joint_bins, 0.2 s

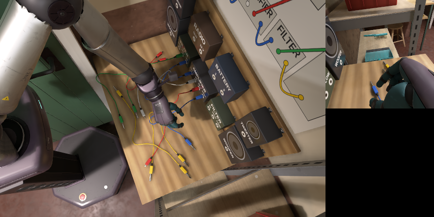R joints -19 59 -11 100 107 -46 26, 571 -88 144, 60 -27 -75, -41 -91 0, 12, tips 15 28 125, 15 66 126, 6 43 74, -10 40 66, -21 39 60. Torso joints 839. Base. Camera 404 -233 892, 15 27 -95, 92 -38 4

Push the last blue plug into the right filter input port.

136 144 136 106 151 111 125 32 128 128 128 128 128 128 128 128 128 128 128 128 128 128 128 128 128 128 128
